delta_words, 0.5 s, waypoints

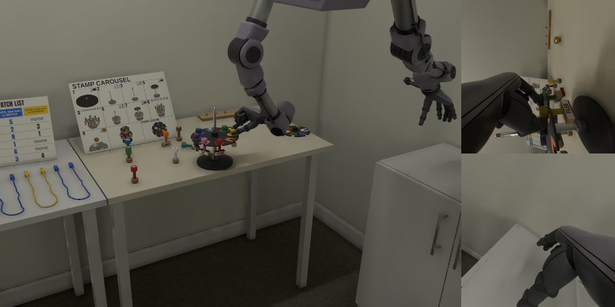R 770 617 1716, 0 100 0, 87 0 49, 96, tips 15 -12 123, 26 105 124, 5 106 125, -16 106 122, -40 102 103. L 20 675 1741, -83 55 -11, 24 18 -95, 9, tips 14 -31 125, 22 -64 126, 5 -45 64, -12 -42 58, -28 -39 52. Base. Camera 1608, 0 41 91, 100 -1 0

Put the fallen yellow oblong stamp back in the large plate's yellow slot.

R right 0 L right 0 open 2t500501500i500499500m500500500r500501501l500501501 B500500500
